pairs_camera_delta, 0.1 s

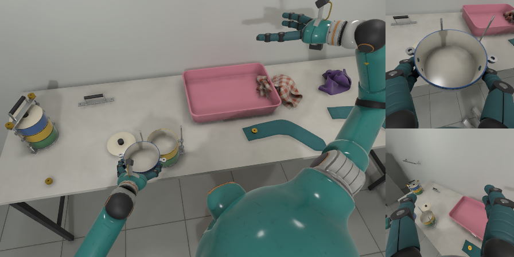R 235 -285 725, -75 -31 59, 64 -55 53, 126, tips 0 -75 146, 12 74 147, -12 74 147. L -183 131 901, 5 -32 94, 100 5 -4, 113, tips 0 67 146, 12 -66 147, -12 -62 147. Base. Camera 987, 0 -59 -81

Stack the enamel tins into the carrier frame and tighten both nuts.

R: position x=+0 y=+0 z=+0 rotation rx=+0.0 ry=-0.1 rz=+0.0 | L: position x=+42 y=-20 z=+0 rotation rx=+0.5 ry=-4.3 rz=-6.7 grip=-14 thumb thumb_x=+0 thumb_y=-25 thumb_z=+2 index index_x=+0 index_y=+19 index_z=+3 middle middle_x=+0 middle_y=+19 middle_z=+2
